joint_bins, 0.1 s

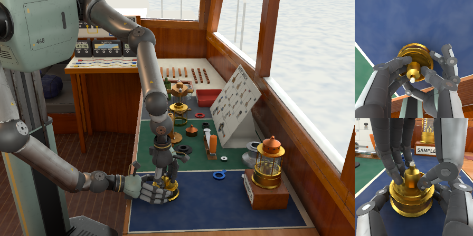R joints 40 22 -115 64 46 -6 151, 574 -4 32, 75 61 -26, 65 -75 10, 88, tips 0 -57 145, 23 74 147, 0 48 147, -23 46 147. L joints 77 -8 -123 47 -60 8 -120, 580 4 61, 2 6 -100, -1 -100 -6, 29, tips 0 24 145, 23 -13 145, 0 -23 147, -23 -14 145. Torso joints 912. Base. Camera 1066 -861 810, -40 80 -45, 89 45 0

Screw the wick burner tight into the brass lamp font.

128 128 128 128 128 128 128 147 128 128 128 128 128 128 128 128 128 128 128 128 124 132 141 125 124 121 160 69 128 131 128 128 124 128 128 126 128 128 125 128 128 128 128 128
